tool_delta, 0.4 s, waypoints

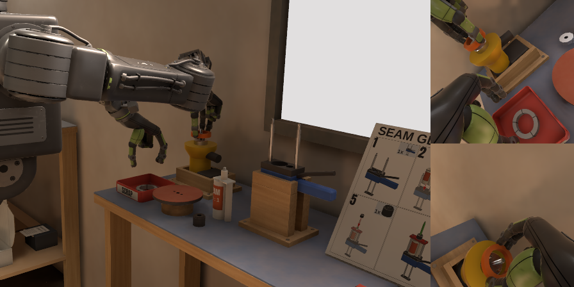R -30 303 1385, 0 100 0, 36 0 93, 50, tips 15 12 125, 24 76 125, 6 78 126, -10 43 56, -22 42 51. L -171 371 1299, 0 100 1, -80 1 -60, 63, tips 15 -8 124, 24 -86 125, 7 -86 125, -10 -40 66, -22 -39 59. Base. Camera 465, 1 24 97, 100 -4 0

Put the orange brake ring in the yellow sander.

R500500510500500502486t500515499i499493499m500494499r500500500l500500500 L501500500500500500501t500500500i500500500m500499500r500500500l500500500 B500500500
